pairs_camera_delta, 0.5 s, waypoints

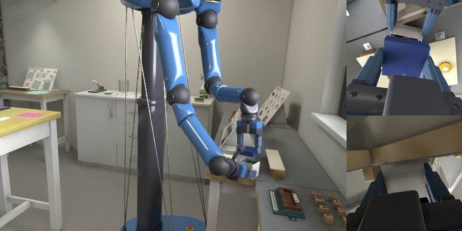R 308 236 1139, 63 24 74, -72 -19 67, 66. L 323 143 1139, 4 99 16, -72 -8 69, 70. Base. Camera 1318, 4 -97 -22

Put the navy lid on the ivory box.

R: position x=+0 y=+0 z=+0 rotation rx=+0.0 ry=+0.0 rz=+0.1 grip=-4 | L: position x=-2 y=+26 z=+4 rotation rx=-0.4 ry=+0.0 rz=+0.0 grip=-3 | base forward=+0 left=+0 turn_left=+0.0
